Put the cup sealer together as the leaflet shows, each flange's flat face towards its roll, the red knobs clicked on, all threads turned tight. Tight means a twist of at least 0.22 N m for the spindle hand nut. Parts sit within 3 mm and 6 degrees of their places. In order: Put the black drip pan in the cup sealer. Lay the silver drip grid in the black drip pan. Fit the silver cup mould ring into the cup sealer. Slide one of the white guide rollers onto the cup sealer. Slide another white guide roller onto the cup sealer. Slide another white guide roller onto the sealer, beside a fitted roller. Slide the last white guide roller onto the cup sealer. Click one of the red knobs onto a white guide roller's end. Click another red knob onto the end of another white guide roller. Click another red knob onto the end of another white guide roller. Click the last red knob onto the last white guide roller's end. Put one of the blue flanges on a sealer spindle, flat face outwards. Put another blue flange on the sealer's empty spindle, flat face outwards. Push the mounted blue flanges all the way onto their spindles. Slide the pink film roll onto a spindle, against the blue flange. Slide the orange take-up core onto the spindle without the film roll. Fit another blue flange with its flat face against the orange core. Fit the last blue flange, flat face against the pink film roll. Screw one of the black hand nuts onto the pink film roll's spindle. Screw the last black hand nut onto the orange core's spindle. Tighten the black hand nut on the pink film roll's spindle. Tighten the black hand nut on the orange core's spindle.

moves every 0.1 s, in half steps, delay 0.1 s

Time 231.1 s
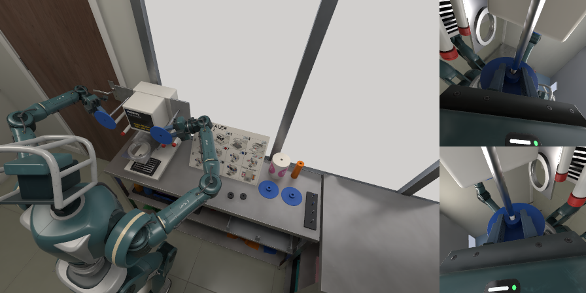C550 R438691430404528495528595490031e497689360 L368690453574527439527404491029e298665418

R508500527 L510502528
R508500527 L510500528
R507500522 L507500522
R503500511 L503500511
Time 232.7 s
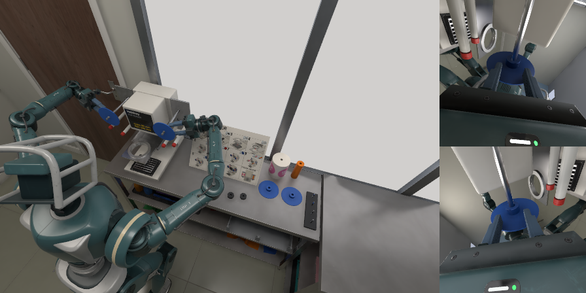C550 R451688433405529511528595489039e502687354 L359686464582528451527404491038e295666417

R523488465511534497500e552496399 L457488486511466497500
R498496461511534497500 L474496468511466497500
R481502463511534497500 L491502459511466497500
R463510476509534496500 L513508459511466497500
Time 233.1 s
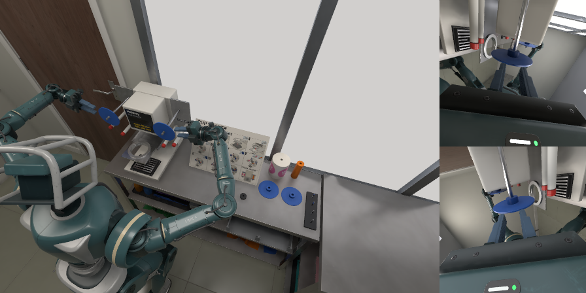C550 R457685426411530535528595490028e512687334 L349684461592529474528404491028e277671403

R450514491508532498500 L533514463509468496500
R440518511508528498500 L555518473508472498500
R437520525508524498500 L567520481508476498500
R447518535507518499500 L563516497505482498500
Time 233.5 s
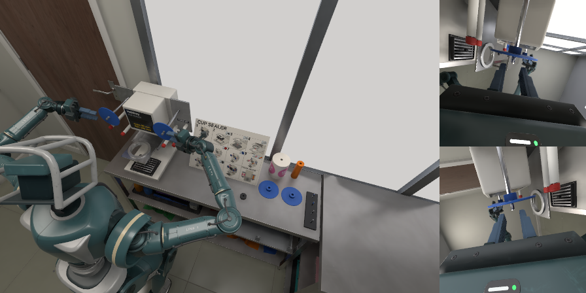C550 R447688424423529557528595489028e515686324 L355687453596528499528404491028e266691391

R467512544504512500500 L551514516503486499500
R491508554503508499500 L539510537503492499500
R511504560 L528506554
R519502562 L521502561e535426541
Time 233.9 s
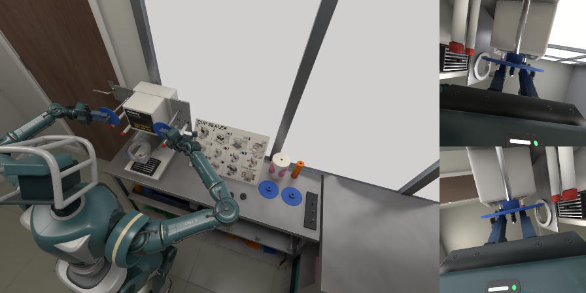C550 R439691433430527566528596490028e513683331 L367689456596527510528404491028e267686393

R521500561 L521500561e540444544
R521500561 L521500561e543458546
R520500563 L520500563
R520502563 L520500563
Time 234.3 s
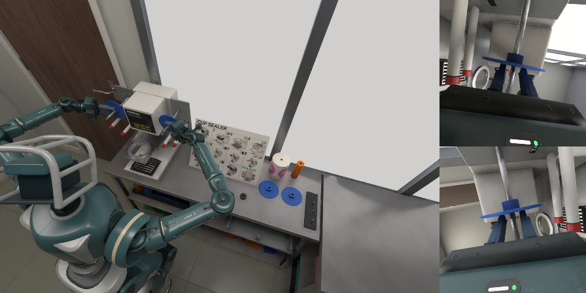C550 R444691446430527566528595490028e510686341 L372690469596527510528404490028e276672402

R520500561 L520500561
R518500555 L520500556500498500500
R516498547 L517500548
R513500539 L513500539
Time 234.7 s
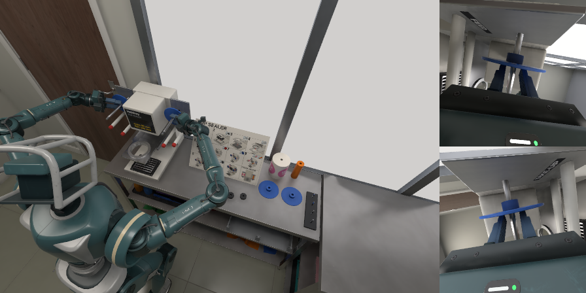C550 R448691460430528566528595490028e503688353 L377690483596526510527404490028e288667413

R511500531 L509500530
R508500523 L506500523
R506500514 L505500516
R502500508 L504498509
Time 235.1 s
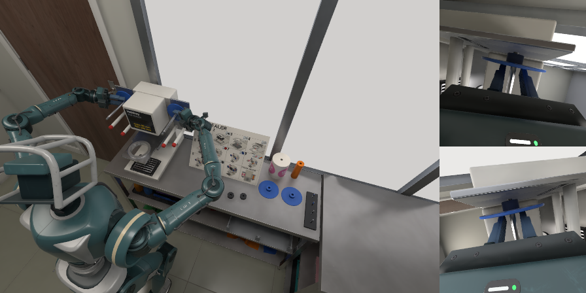C550 R450691465430528566528595490028e500689357 L379690489596526510527404490028e292667416

R503500506 L501500507
hold
hold
L501502507
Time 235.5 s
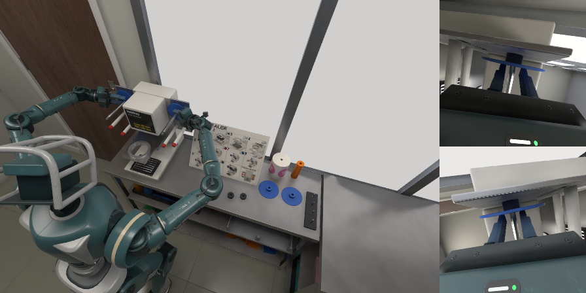C550 R450691466429528565528595490028e499689357 L379689489596526510527404490028e294667417

hold
hold
hold
hold
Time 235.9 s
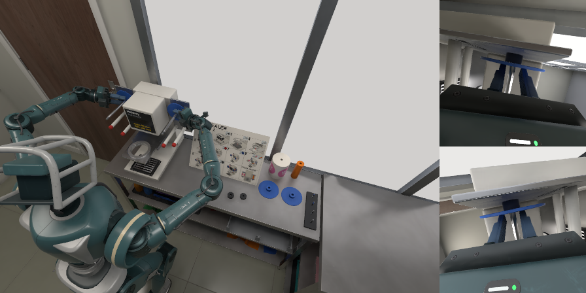C550 R450691466429528565528595490028e499689357 L379689489596526510527404490028e294667417

R505502507
hold
hold
hold
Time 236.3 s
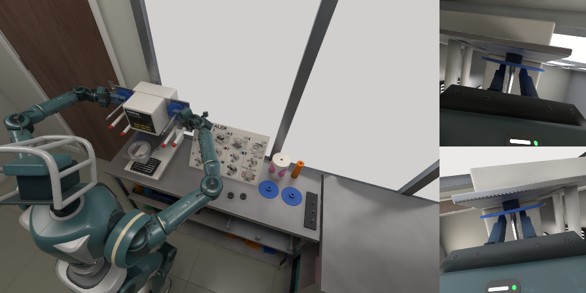C550 R450691466429528565528595490028e499689358 L379689489596526510527404490028e294667417

hold
hold
hold
hold
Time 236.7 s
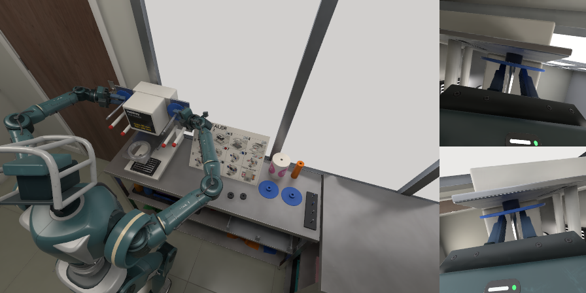C550 R450691466429528565528595490028e499689358 L379689489596526510527404490028e294667417

hold
hold
hold
hold
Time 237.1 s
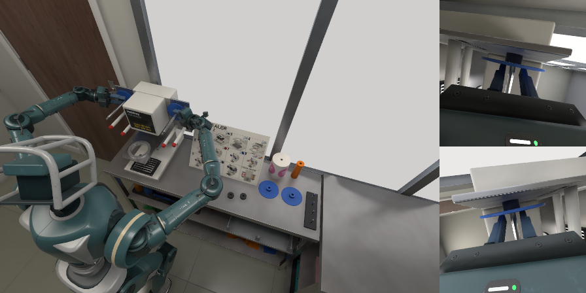C550 R450691466429528565528595490028e499689358 L379689489596526510527404490028e294667417

hold
hold
hold
hold
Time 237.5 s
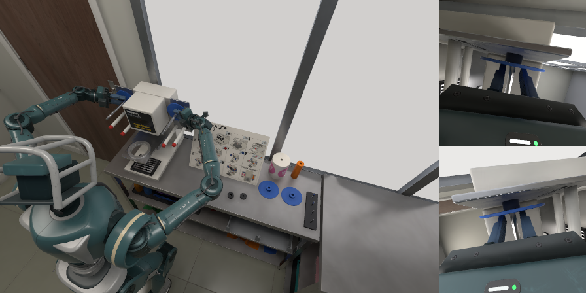C550 R450691466429528565528595490028e499689358 L379689489596526510527404490028e294667417

hold
hold
hold
hold
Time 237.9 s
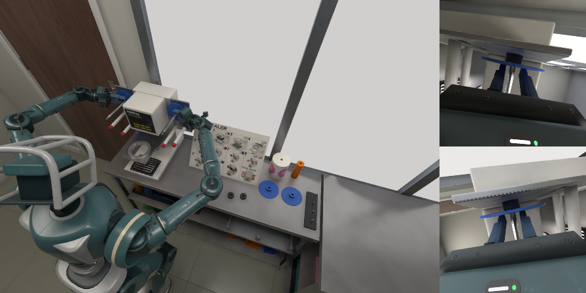C550 R450691466429528565528595490028e499689358 L379689489596526510527404490028e294667417

hold
hold
hold
hold
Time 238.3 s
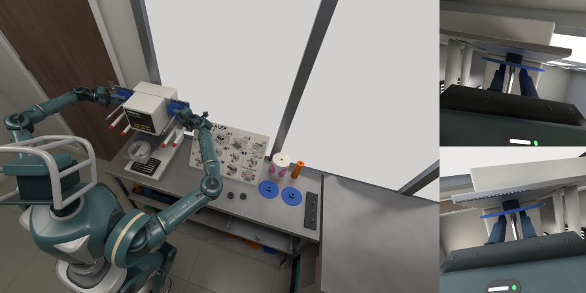C550 R450691466429528565528595490028e499689358 L379689489596526510527404490028e294667417

hold
hold
hold
hold
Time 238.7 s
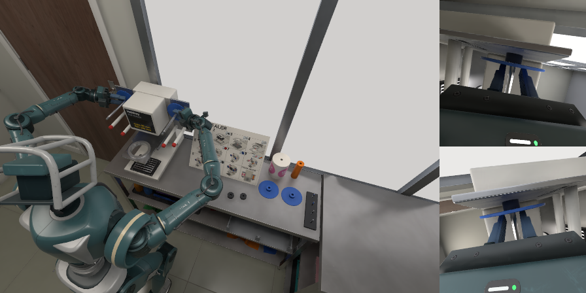C550 R450691466429528565528595490028e499689358 L379689489596526510527404490028e294667417

hold
hold
hold
hold
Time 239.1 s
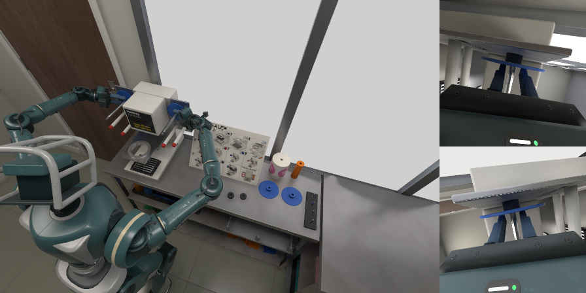C550 R450691466429528565528595490028e499689358 L379689489596526510527404490028e294667417

hold
hold
hold
hold
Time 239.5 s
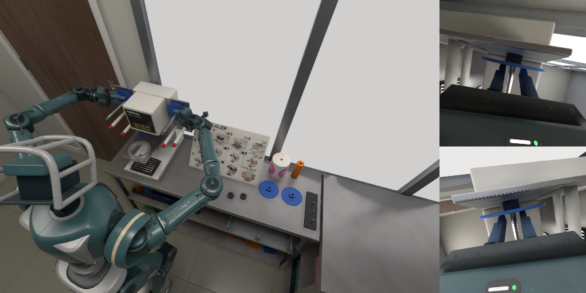C550 R450691466429528565528595490028e499689358 L379689489596526510527404490028e294667417

hold
hold
hold
hold
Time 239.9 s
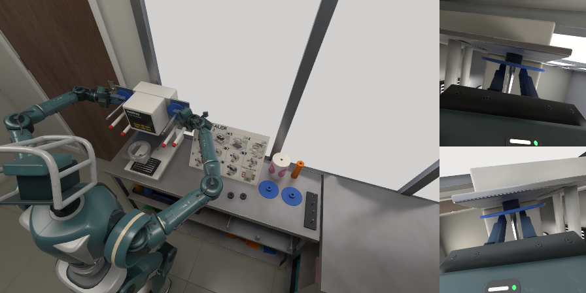C550 R450691466429528565528595490028e499689358 L379689489596526510527404490028e294667417

hold
hold
hold
hold
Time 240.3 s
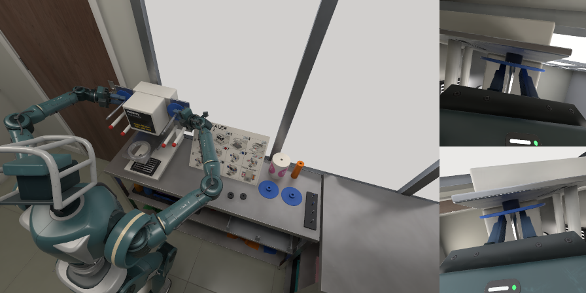C550 R450691466429528565528595490028e499689358 L379689489596526510527404490028e294667417

hold
hold
hold
hold
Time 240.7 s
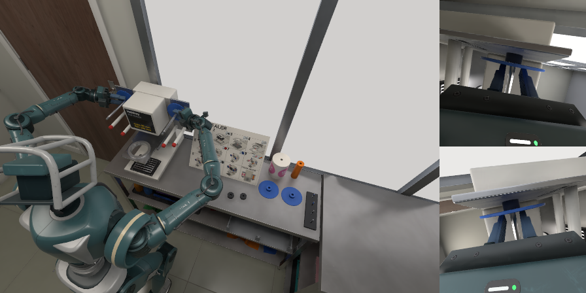C550 R450691466429528565528595490028e499689358 L379689489596526510527404490028e294667417

hold
hold
hold
hold
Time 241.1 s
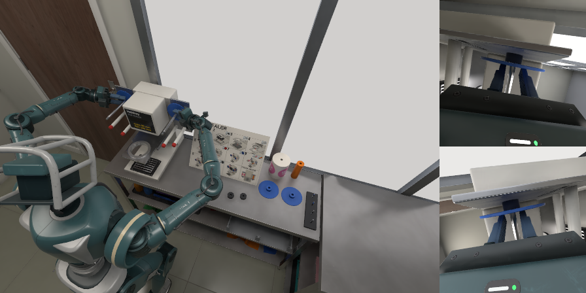C550 R450691466429528565528595490028e499689358 L379689489596526510527404490028e294667417

hold
hold
hold
hold
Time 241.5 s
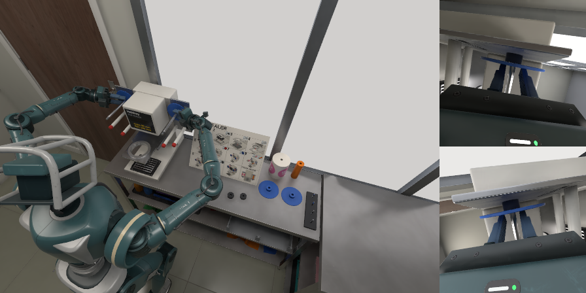C550 R450691466429528565528595490028e499689358 L379689489596526510527404490028e294667417

hold
hold
hold
hold
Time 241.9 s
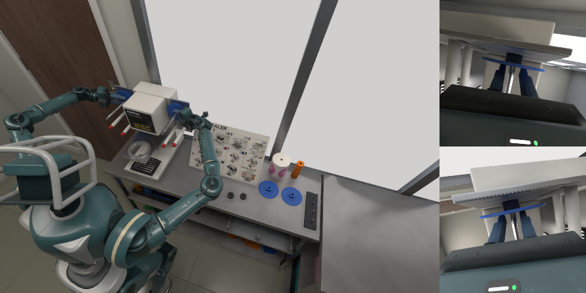C550 R450691466429528565528595490028e499689358 L379689489596526510527404490028e294667417

hold
hold
hold
hold
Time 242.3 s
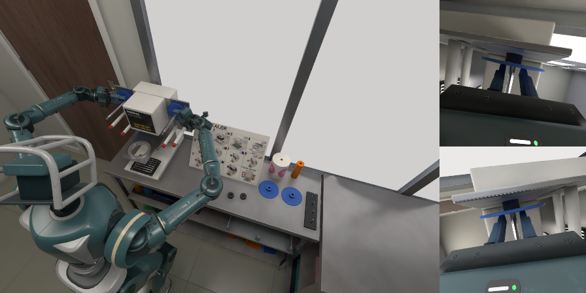C550 R450691466429528565528595490028e499689358 L379689489596526510527404490028e294667417

hold
hold
hold
hold
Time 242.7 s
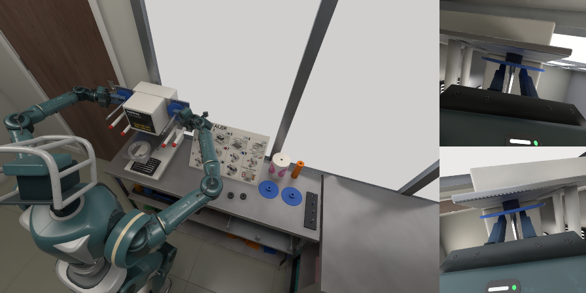C550 R450691466429528565528595490028e499689358 L379689489596526510527404490028e294667417

hold
hold
hold
hold
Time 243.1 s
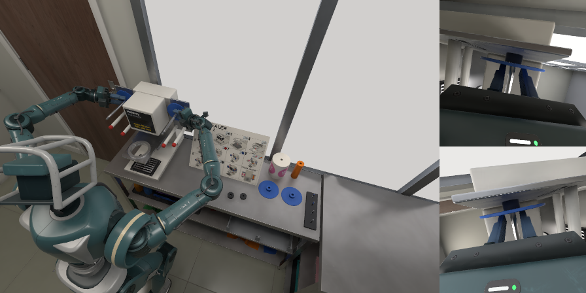C550 R450691466429528565528595490028e499689358 L379689489596526510527404490028e294667417

hold
hold
hold
hold
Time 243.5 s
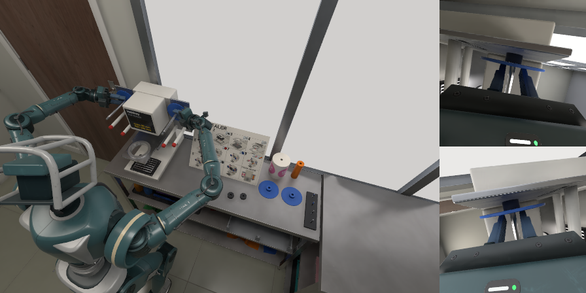C550 R450691466429528565528595490028e499689358 L379689489596526510527404490028e294667417

hold
hold
hold
hold
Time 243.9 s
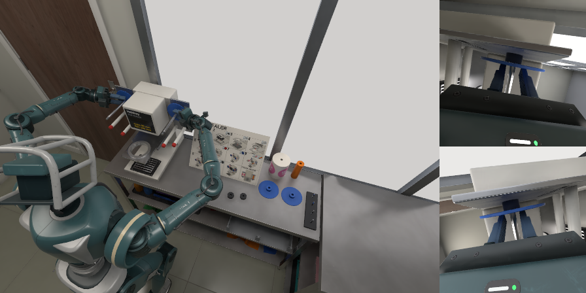C550 R450691466429528565528595490028e499689358 L379689489596526510527404490028e294667417

hold
hold
hold
hold
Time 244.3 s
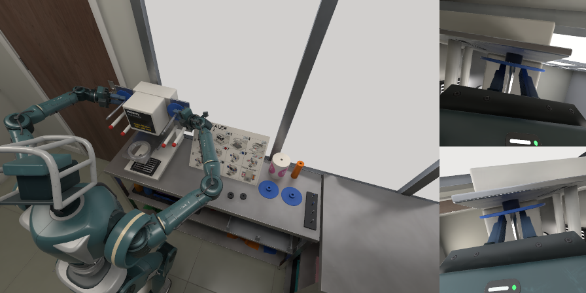C550 R450691466429528565528595490028e499689358 L379689489596526510527404490028e294667417

hold
hold
hold
hold
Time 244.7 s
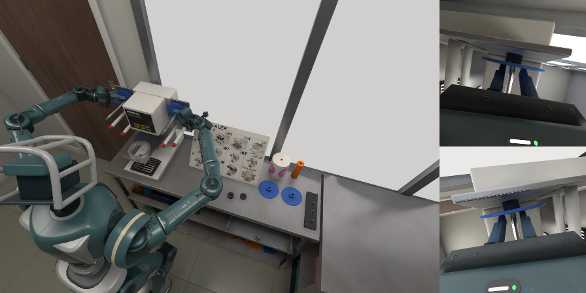C550 R450691466429528565528595490028e499689358 L379689489596526510527404490028e294667417

hold
hold
hold
hold
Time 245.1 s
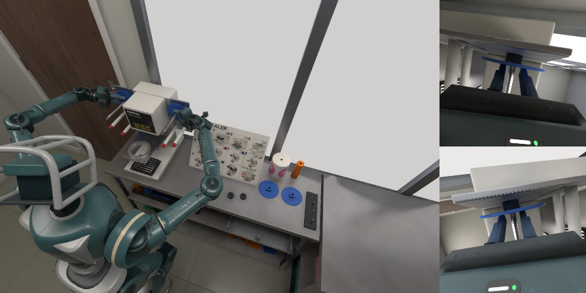C550 R450691466429528565528595490028e499689358 L379689489596526510527404490028e294667417

hold
hold
hold
hold
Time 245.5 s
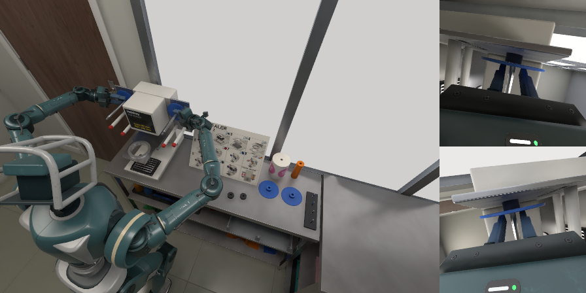C550 R450691466429528565528595490028e499689358 L379689489596526510527404490028e294667417

hold
hold
hold
hold
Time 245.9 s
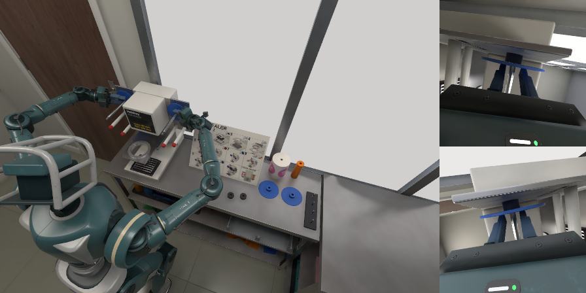C550 R450691466429528565528595490028e499689358 L379689489596526510527404490028e294667417

R511498497 L491500504
R517496484 L476498498
R528490461 L454490484
R534482437 L435480469
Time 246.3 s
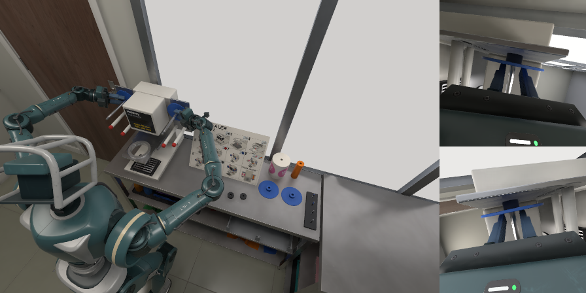C550 R452691465430528566528595490028e501688356 L377689490596526510527404491028e292667416

R543476423 L419472461
R543480425 L417464455
R534486441 L429450455
R524488459 L444432452500500500540
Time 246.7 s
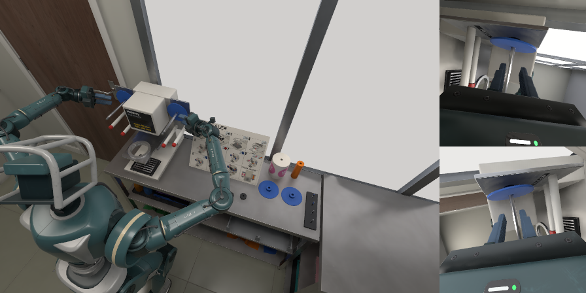C550 R460687450430527566528596490028e509688342 L361683482596526511527404490028e280669406

R511494479 L460418451499502502540
L470410450499502502540
L476408451500500500540e483504477
R502500501 L480412453500500500540
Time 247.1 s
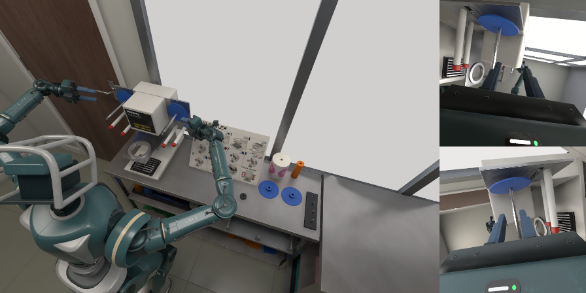C550 R463685445430527566528596490028e512687336 L351667472596527511528405490049e273670397

L484426462500500500540
L488444471500500500540
L493466483500502500534
L496482491
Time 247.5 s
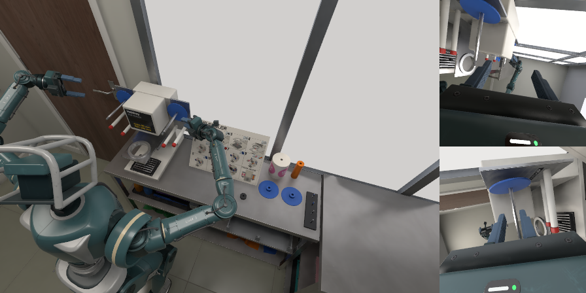C550 R463685445430527566528596490028e512688336 L348651463596527511528405490085e271670394

L499492497
hold
L500500500
hold
